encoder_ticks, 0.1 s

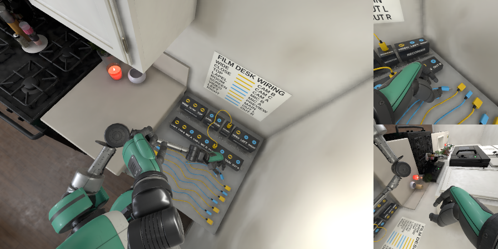R joints 151 -3 -50 44 102 -87 -53, 406 135 583, 70 24 -67, -32 95 1, 10, tips 15 29 125, 15 65 125, 6 44 74, -10 40 66, -21 39 60. L joints 121 27 -118 87 92 -22 76, 633 -50 51, -8 -64 -76, -100 7 5, 10, tips 15 -29 124, 15 -64 126, 6 -44 74, -10 -40 66, -21 -39 59. Torso joints 170. Base. Camera 355 17 1028, 29 22 -93, 77 -63 8
3772,2010,1481,2549,3212,1057,1445,10,15,29,125,15,65,125,6,44,74,-10,40,66,-21,39,60,3419,2354,704,3041,3097,1794,2916,10,15,-29,124,15,-64,126,6,-44,74,-10,-40,66,-21,-39,59,170,0,0,2048

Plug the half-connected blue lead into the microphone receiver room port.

3772,2010,1481,2548,3212,1057,1445,10,15,29,125,14,64,125,6,44,73,-10,40,66,-21,39,60,3344,2321,803,2931,3283,1673,2647,9,15,-29,124,15,-64,126,6,-43,74,-10,-40,66,-21,-39,59,170,0,0,2048
